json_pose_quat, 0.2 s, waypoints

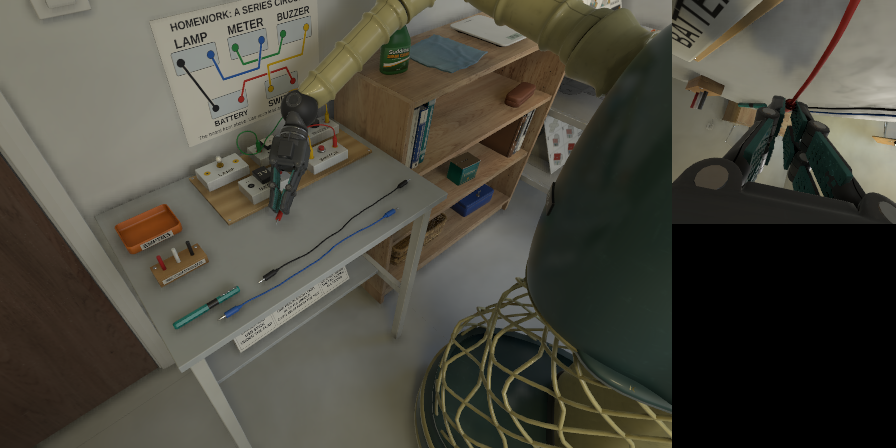R 700 42 60, -17 83 -53, -98 -21 -1, 11. Base. Camera 344 580 647, 27 -64 -72, -92 -38 0
{"arm": {"position": [0.700, 0.042, 0.060], "rotation": [0.310, -0.680, 0.549, 0.375], "gripper": 0.011}, "base": [0.000, 0.000, 0.000]}

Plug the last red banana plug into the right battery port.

{"arm": {"position": [0.711, 0.034, 0.090], "rotation": [0.255, -0.735, 0.518, 0.356], "gripper": 0.000}}
